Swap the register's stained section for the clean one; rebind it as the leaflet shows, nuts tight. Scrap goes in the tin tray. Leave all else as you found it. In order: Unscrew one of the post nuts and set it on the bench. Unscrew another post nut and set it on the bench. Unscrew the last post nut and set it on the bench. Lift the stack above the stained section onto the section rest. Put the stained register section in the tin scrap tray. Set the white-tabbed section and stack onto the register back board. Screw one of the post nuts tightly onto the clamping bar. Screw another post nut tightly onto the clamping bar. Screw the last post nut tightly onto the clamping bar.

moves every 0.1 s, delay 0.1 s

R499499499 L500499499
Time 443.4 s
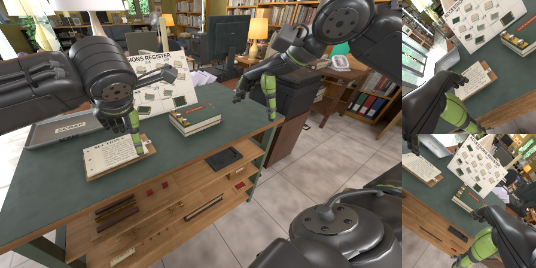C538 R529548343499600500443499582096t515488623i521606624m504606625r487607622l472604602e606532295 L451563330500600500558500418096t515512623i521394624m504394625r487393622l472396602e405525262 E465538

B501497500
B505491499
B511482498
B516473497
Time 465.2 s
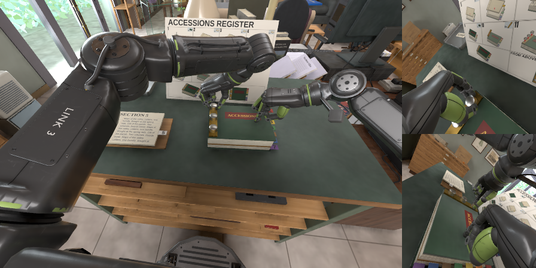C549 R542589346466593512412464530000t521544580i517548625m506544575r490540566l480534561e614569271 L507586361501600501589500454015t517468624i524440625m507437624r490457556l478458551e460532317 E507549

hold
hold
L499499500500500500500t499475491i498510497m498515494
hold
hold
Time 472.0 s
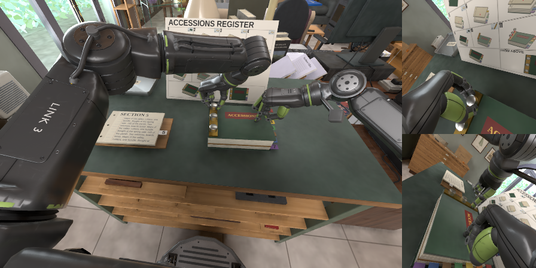C549 R542589346466593512412464531000t521544580i517549625m506544575r490540566l480534561e614569272 L507586361500600500586500449016t516469624i524437625m506438625r490457556l478459551e458531318 E507549

hold
L499500500500499500500t502485495i498509497m500507497
Lt502487496i498508497m500505498
hold
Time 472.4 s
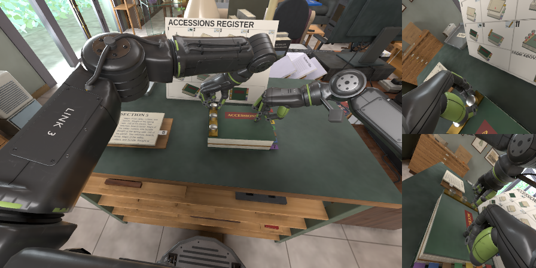C549 R542589346467593512412464531000t521544580i517548625m506544575r490540566l480534561e614569272 L507586361500600500589500454017t516469624i524437625m506438625r490457556l478459551e460532318 E507549

Lt501493498i499504499m500503499
L499499499500501500500t500499500i500501500m500501500
L499499499500504500500t500502500i500498500m500498500
L499500500500510500500t500504500i500496500m500496500
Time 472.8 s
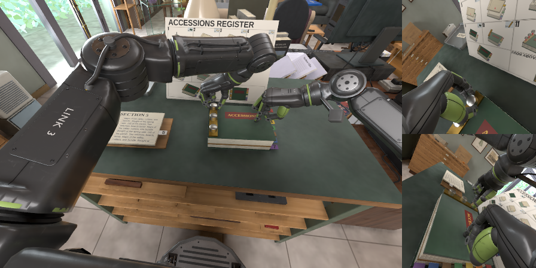C549 R542589346466593512412464531000t521544580i517548625m506544575r490540566l480534561e614569272 L507586361500600500588500452019t516471625i524436626m506437625r490457556l478459551e459532318 E507549

L499500500500523500500t500504500i500496500m500495500
L499499500500540500500
L498499499499551500500i500498500e454492503
L498500499499555500500r500501502l500501501
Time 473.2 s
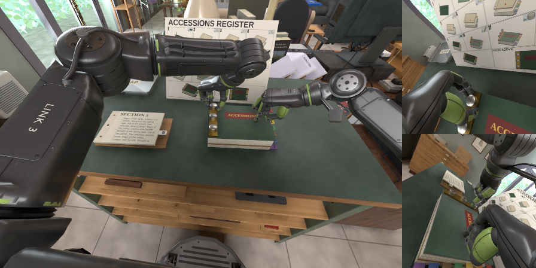C549 R542589346466593512412464531000t521544580i517548625m506544575r490540566l480534561e614569272 L507586361500600500551500414027t516474625i524432626m506433625r490457556l478459551e446529319 E507549

L499500499500556499500r500502502l500501502e448499498
L499500499500556499500r500503503l500501504
L499500499500554499500i500501500r500501503l501501504
L499500500500551499500l501500502e464510495
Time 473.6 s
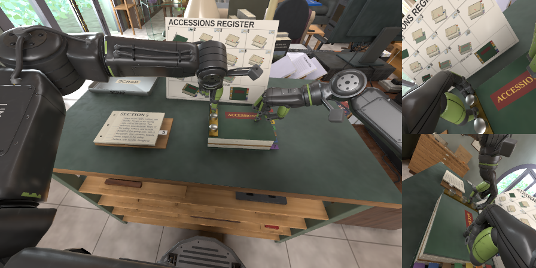C549 R543588346466593512412464531000t521544580i517548625m506544575r490540566l480534561e615569272 L507585360499600500471500404028t516474625i524431625m506432625r490460559l478460555e425531318 E507549

L498499501499547499500l501500501
L498499501499543499500t499500500r500499501
L499500501500541499500e490517500
L499500501500540499500
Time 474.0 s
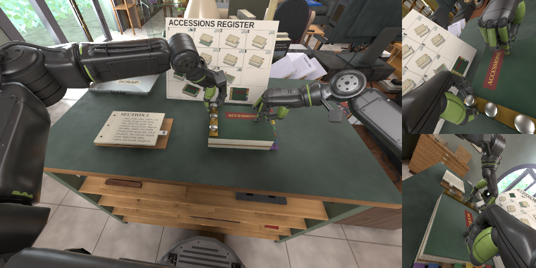C549 R543589346467593512412464531000t521544580i517548625m506544575r490540566l480534561e615569272 L507586360499600500418500442028t515475625i524432625m506432626r490459561l479460556e417537317 E507549

L499499501500541500500e507518505
L499499501500542500500r500500502l500500501
L499499501500545500500l500500502
L500500501500549500500r500501503l500501502e540512510
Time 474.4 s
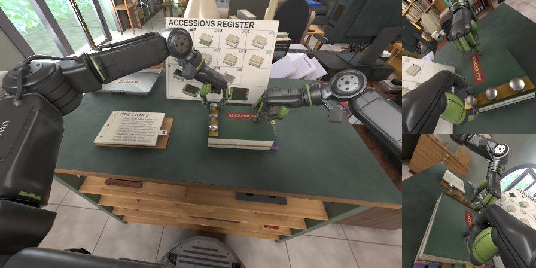C549 R543589346467593512412464531000t521544580i517548625m506544575r490540566l480534561e615569272 L506586361499600500400499493028t515474625i524432625m506432625r490459562l479460557e420543319 E507549

L500500501500549499500r500500502l500500501
L500499501501544499500r500500502l500500501
L499500501501540500500
L499499501501531501500r500500501
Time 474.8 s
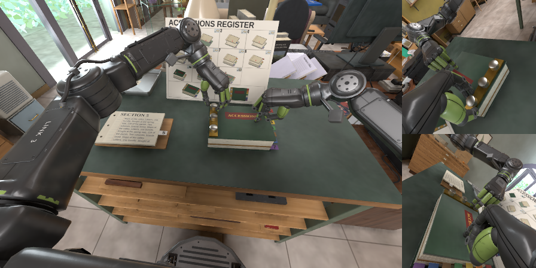C549 R543589346467593512412464531000t521544580i517548625m506544575r490540566l480534561e615569271 L506586361501600500423501563028t515475625i524432625m506432625r490459565l478460559e445547322 E507549

L500499500500516501500l501501501
hold
hold
hold
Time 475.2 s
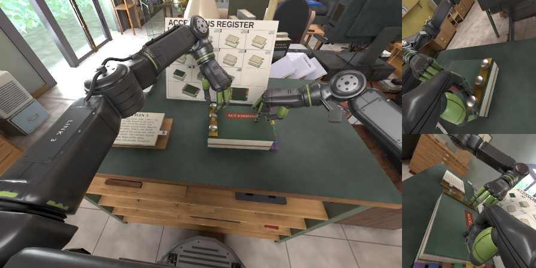C549 R542589346466593512412464531000t521544580i517548625m506544575r490540566l480534561e615569272 L506586361500600500432501574028t515475625i524432625m506432625r490460566l479461560e452546321 E507549

hold
L499499500501499500500t500495500i500505500m500505500
Lt500494500
L499500500500499500500i500505500m500505500
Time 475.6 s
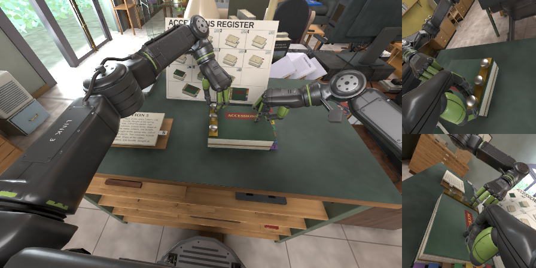C549 R542589346466593512412464531000t521544580i517548625m506544575r490540566l480534561e615569272 L506586361500600501432500573021t515471625i524435626m506435626r490460566l479461560e451545321 E507549

L499500500500497500500t500495500i500501500m500500499
L499500500500492500500t500494498i499504499m500504498
L498500500500485500500t501487496i499507498m500507497r500500497l500500498e474499502
L498500499500472500500t502482493i498510496m500510496
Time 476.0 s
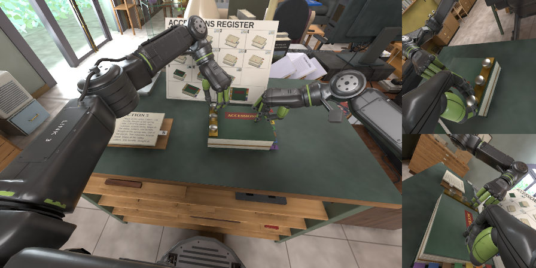C549 R542589346466593512412464531000t521544580i517548625m506544575r490540566l480534561e615569272 L506586361500600500426500567019t515469625i524436626m506436625r490460566l479461559e449546321 E507549

L499499498500460500500t502484495i499509497m500508497r500500497l501500497
L499499498500454499500t502483494i498509497m500509497r500500497l501499497
L499499498500452499500e453487491
L499499498500452499500t503483494r500500497l500500498
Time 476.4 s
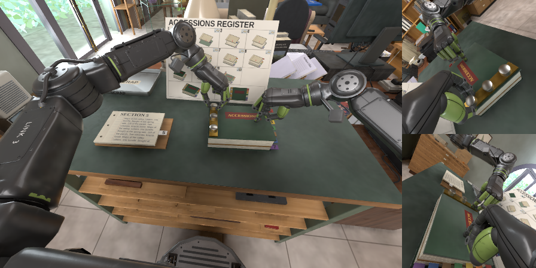C549 R543589346466593512412464531000t521544580i517548625m506544575r490540566l480534561e615569271 L506586361499600500400499505016t514468624i524438625m506437625r490460561l479460555e424544319 E507549

L500499498500456499500r500500497l500500498
L500499498500459500500e487471491
L500499498500460500500t504484495r500499498l500499498
L500500499500460500500
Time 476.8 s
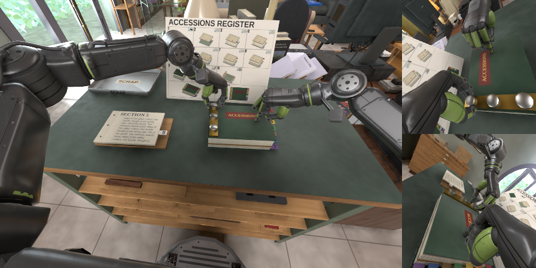C549 R543588346466593512412464531000t521544580i517548625m506544575r490540566l480534561e615569271 L507585361500600500417500445016t514468624i524437625m506436625r490460558l479460553e417532316 E507549

L499500499500461501500e511483499
L499500498500458501500r499499498l500499499e516499505
L500500499500451501500e524505508
L500500499500447501500
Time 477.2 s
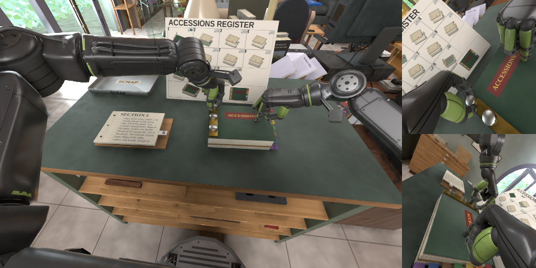C549 R543589346466593512412464531000t521544580i517548625m506544575r490540566l480534561e615569271 L507586360500600500466500406016t515468624i524437625m506436625r490458556l478459552e424530317 E507549

L500500499500444501500
L500500500500443501500
L499500500500444501500e555495500
L499499500500444501500
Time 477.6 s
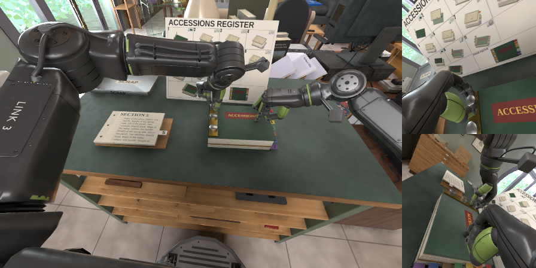C549 R542589346466593512412464531000t521544580i517549625m506544575r490540566l480534561e615569272 L507586361501600500546500411016t516468624i524437625m506437625r490458556l478459551e444528319 E507549

L499499500500443501500
L499499500500457501500
L499499499500479501500
Lt501486496i499508498m500506498r500498499l500499499
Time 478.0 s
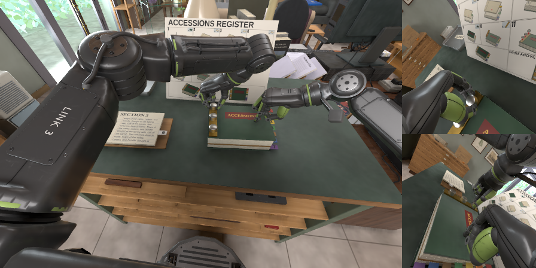C549 R542589346466593512412464531000t521544580i517549625m506544575r490540566l480534561e614569272 L507586361500600500589501454016t516468624i524437625m506437625r490458556l478459551e460531317 E507549

Lt500489497i499507498m500505498
Lt500487496m500506498r500499500
Lt500493498i499504499m500503499
L499499500t500499500i499500500m500501500r500501500l500501501
L499499500500505500500t500502500i500498500m500498500r500501500
L499499499500512500500t500503500i500495500m500496500
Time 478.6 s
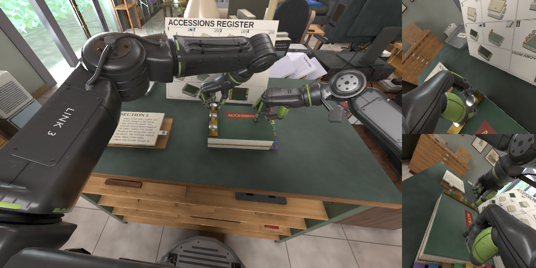C549 R542589346466593512412464531000t521544580i517548625m506544575r490540566l480534561e614569272 L507586361499600500589501454019t516470625i524436625m506437625r490457556l478458551e460531317 E507549

L499500500500525499500t500503500m500496500
L499500500500541499500e463490503
L498499499499552500500t500502500m500498500r500501504l501500501
L498499499500556500500t499501500l501500503e448494500
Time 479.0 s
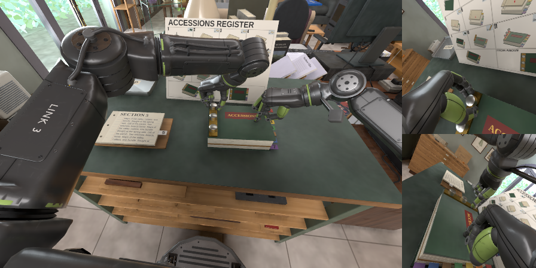C549 R542588346466593512412464531000t521544580i517548625m506544575r490540566l480534561e614569272 L507585361500600500558500419026t516473624i524432625m506433625r490458556l478459551e445528319 E507549

L499499499500556499500t499501500r500501507l501501503
L499499499500556499500r500501505l501502505
L499499500500553499500r500501505e456512496
L498500500500548500500r500500502l500501504e465507494
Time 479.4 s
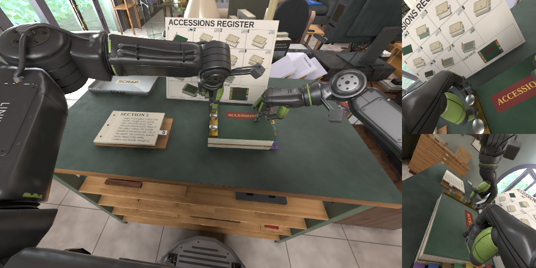C549 R543588346466593512412464531000t521544580i517548625m506544575r490540566l480534561e615569272 L507585360499600500478500402027t516474624i524432625m506432625r490460563l479460556e425530318 E507549

L499499500500545499500r500500502l500500502
L499499501499543499500
L499499501499541499500e490517500
L499499501500540499500
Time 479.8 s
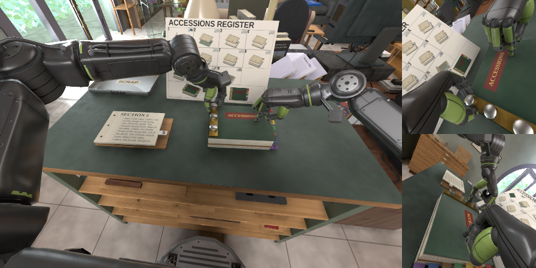C549 R543589346467593512412464531000t521544580i517548625m506544575r490540566l480534561e615569272 L506586360499600500423499437028t515474624i524432625m506432625r490460566l479461559e417536317 E507549

L499499501500540499500l500500501e506517505
L500499501500540499500
L500499501500543500500
L499500501500549500500
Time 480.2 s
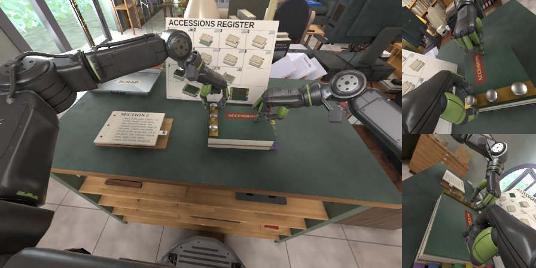C549 R543589346467593512412464531000t521544580i517548625m506544575r490540566l480534561e615569272 L506586361500600500400500491028t515474624i524432625m506432625r490460566l478461560e423544319 E507549

L499499502501550500500
L500499502501545500500
L500500501500540500500
L500500500500532500500
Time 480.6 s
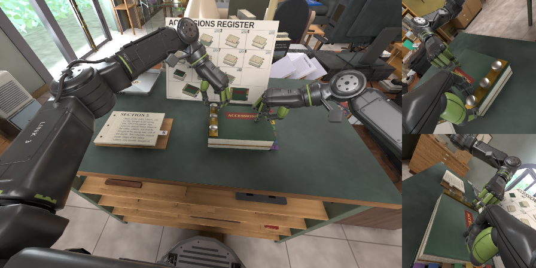C549 R543589346467593512412464531000t521544580i517548625m506544575r490540566l480534561e615569271 L506586361500600500418500557028t515474624i524432625m506432625r490460566l478461560e444547322 E507549

L499499500501517501500
hold
hold
hold
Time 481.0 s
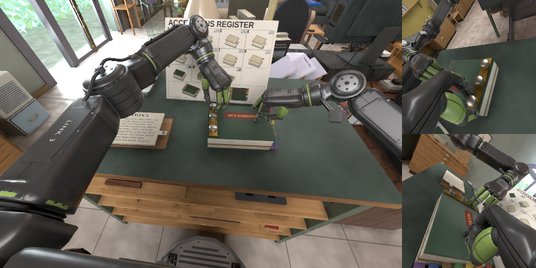C549 R542589346466593512412464531000t521544580i517549625m506544575r490540566l480534561e614569272 L506586361500600500432500573028t515474624i524432625m506432625r490460566l478461560e451546321 E507549

Lt500495500i500505500m500505500
L500500500500499500500
Lt500495500i500505500m500505500
L499500500500498500500t499496500i499500500m500499500
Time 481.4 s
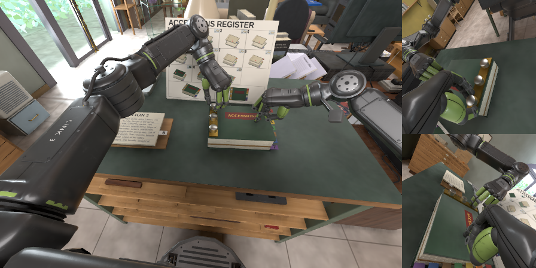C549 R542589346466593512412464531000t521544580i517549625m506544575r490540566l480534561e615569272 L506586361500600500431500573020t516470625i524435625m506435626r490460566l478461560e452546321 E507549

L498499500500492500500t500494498i499503499m500503498r500500499l501500499e484497501
L498500500500484500500t501488496i499507498m500507497r500500497l501500497
L499499499500472500500t502483494i499510497m500510496
L499499498500460500500r500500497l501500497
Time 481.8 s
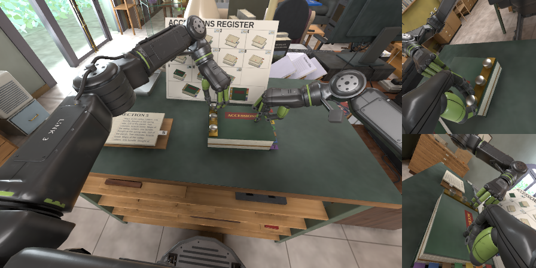C549 R542589346466593512412464531000t521544580i517549625m506544575r490540566l480534561e615569272 L506586361499600500423499564018t515468624i524436625m506435625r490460565l479461559e445545322 E507549

L499499498500454499500m499510496r500500497l501500498
L499499498500452499500t502483495l500500498e451487490
L499499498500452499500r500500497l500500498
L500499498500456499500e476472490
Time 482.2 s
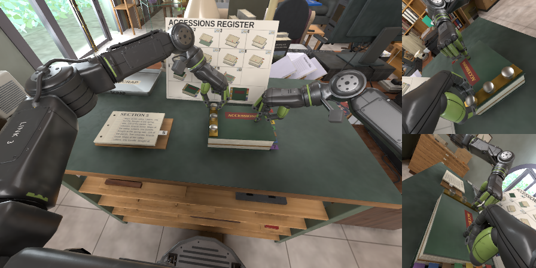C549 R543589346466593512412464531000t521544580i517548625m506544575r490540566l480534561e615569271 L506586361499600500400499496016t515468624i524437625m506436625r490460561l479461555e420541318 E507549

L500499499500460500500r500499497l500499498
L500500499500461500500
L500500499500461500500
L499500499500461500500m500510497r500499498l500499498e510481498
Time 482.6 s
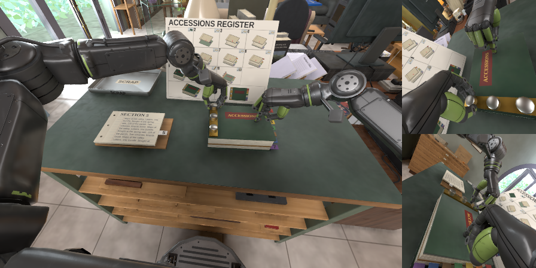C549 R543589346466593512412464531000t521544580i517548625m506544575r490540566l480534561e615569272 L507586361500600500420500440016t515468624i524437625m506436625r490459558l479460553e418529315 E507549

L499500499500459501500e515498504
L500500499500452501500e524506508
L500500500501447501500t503485495m500511496r499499499l500499499
L500500500501444501500
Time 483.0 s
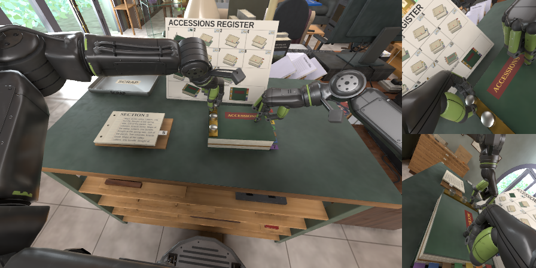C549 R543589346466593512412464531000t521544580i517548625m506544575r490540566l480534561e615569272 L507585360501600499474500404016t515467624i524437625m506435625r490459556l478459551e428528317 E507549

L499500501500443501500
L499500501500443501500e556494500
L499500500500444501500
L499499501500444501500
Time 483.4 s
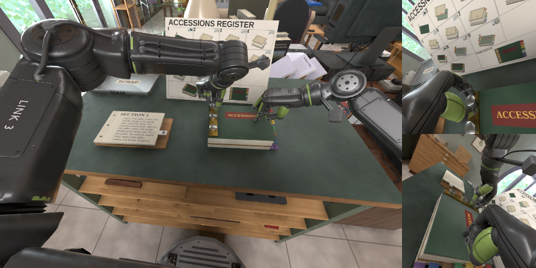C549 R542589346466593512412464531000t521544580i517549625m506544575r490540566l480534561e614569272 L507585361501600500554500416016t517468624i524437625m506437625r490458556l478458551e449527318 E507549

L499499500500454501500e542518498
L499499499500476501500t500483494m500508497r500499500
Lt500485495i498507498m500507497
Lt500484495m500508497
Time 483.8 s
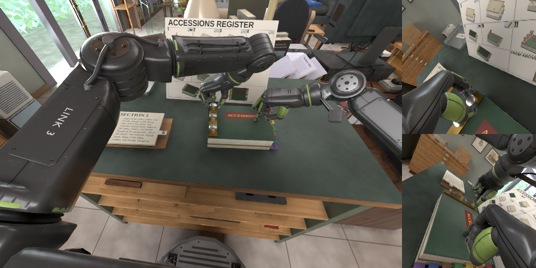C549 R542589346466593512412464531000t521544580i517549625m506544575r490540566l480534561e614569271 L507586361500600500589500455016t516468624i524438625m506437625r490457556l478458550e460532317 E507549

Lt500483494i498508498
L499499499500500500500
hold
hold
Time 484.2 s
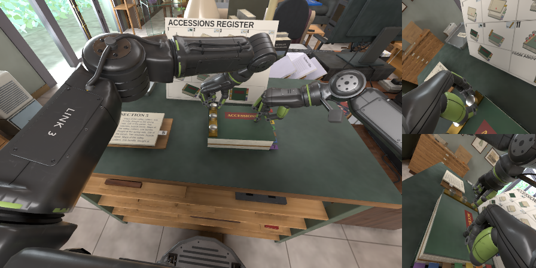C549 R542589346466593512412464531000t521544580i517549625m506544575r490540566l480534561e614569271 L507586361500600501590500455016t516468624i524437625m506437625r490457556l478458550e460532317 E507549

hold
L499499499500501500500t500489497i499505499m500506498
L498500499500503500500t500497500i500501500m500501500
L498500499500509500500t500502500i500499500m500499500
L499500500499518500500t500503500i500496500m500496500
L499500500499534500500t499503500i500496500m500495500
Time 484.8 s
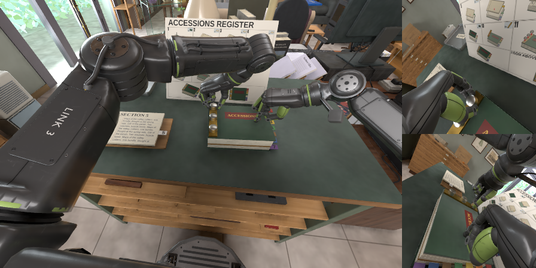C549 R542589346466593512412464531000t521544580i517549625m506544575r490540566l480534561e614569272 L507586361500600500585500448020t517471625i524436626m507436625r490457556l478458550e457531318 E507549

L499499499500549500500t499502500m500497500e456490503
L498499499500555499500t499502500r500501502l500501501
L498499499500556499500r500502506l501502505e448497499
L499499499500556499500r500501505l500502504
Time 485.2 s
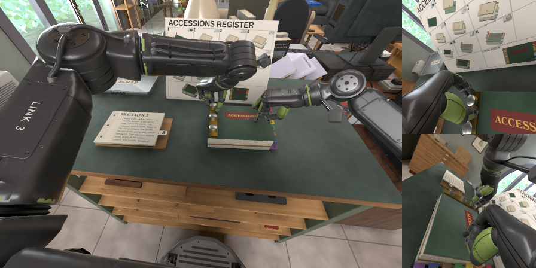C549 R542589346466593512412464531000t521544580i517548625m506544575r490540566l480534561e615569272 L507586361500600500531500405026t516473625i524432626m507432625r490458557l478459551e437529319 E507549

L499499499500556500500r500501503l501502506e451507495
L499499500500552499500t499501500r500500502
L499499500500547499500r500500502l501500504e470509495
L499499500500544499500r500500502l500500502
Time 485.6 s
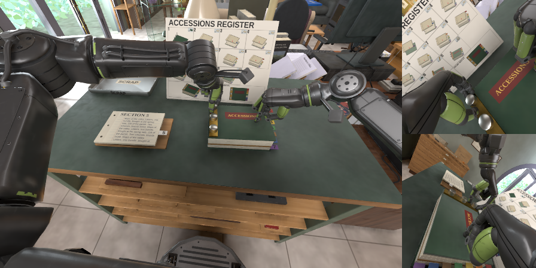C549 R543589346466593512412464531000t521544580i517548625m506544575r490540566l480534561e615569272 L507586360499600500453500412027t515474625i524432626m507432625r490459562l479461558e420532317 E507549

L500499501500541499500r500500502
L500499501499540499500r500500502
L499499501499540499500e502516503
L499499501500542499500r500501501
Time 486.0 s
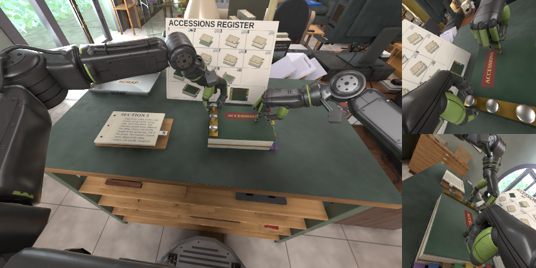C549 R543589346466593512412464531000t521544580i517548625m506544575r490540566l480534561e615569272 L506586360500600500411499455028t515475625i524432626m507432625r490459565l478461559e417540317 E507549

L499499501501543500500r500501501
L499500501501547500500
L499500501500550500500e546509510
L500499501500547500500
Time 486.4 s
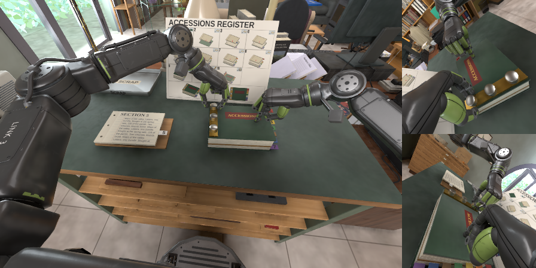C549 R543589346467593512412464531000t521544580i517548625m506544575r490540566l480534561e615569272 L506586361500600500401499511028t515475625i524432626m507432625r490460566l478461559e425546320 E507549

L500498502501541500500
L500500501501536500500
L500500500500524500500
L499499500
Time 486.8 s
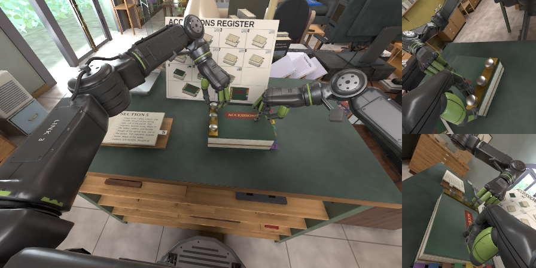C549 R542588346466593512412464531000t521544580i517549625m506544575r490540566l480534561e615569272 L506585361501600500430501571028t515475625i524432626m507432625r490460566l478461559e451545321 E507549

hold
L498499500501500501500
hold
hold
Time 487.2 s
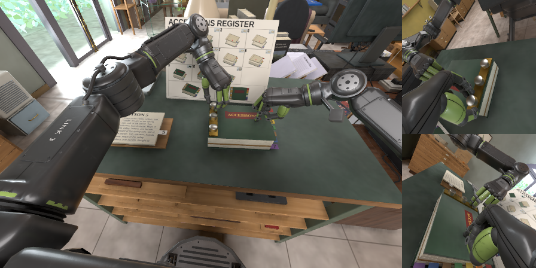C549 R543588346467593512412464531000t521544580i517548625m506544575r490540566l480534561e615569272 L506585361500600500432500573028t515475625i524432626m507432625r490460566l478461559e452545321 E507549

L499500500t500495500i500506500m500505500
L499500500500499500500t500494500
L498500500500498500500i500507500m500505500
L498500500500497500500t500495500i499501500m500500499
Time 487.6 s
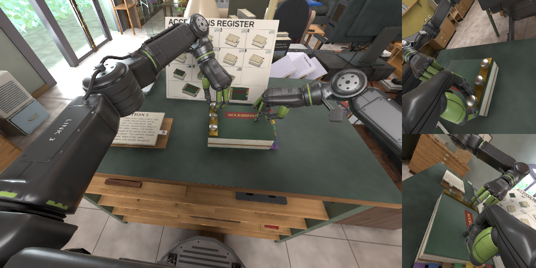C549 R542588346466593512412464531000t521544580i517549625m506544575r490540566l480534561e615569272 L506585361500600500432500573020t515471625i524436626m507435626r490460566l478461559e451545321 E507549

L498500500500493500500t501494498i499506498m500504498
L498500500500485500500t501487496i498509497m499508497r500500497l501499498e473499502
L499500499500472500500t502482494i498512496m499511496
L499499499500460500500t502483494r500500497l501499497
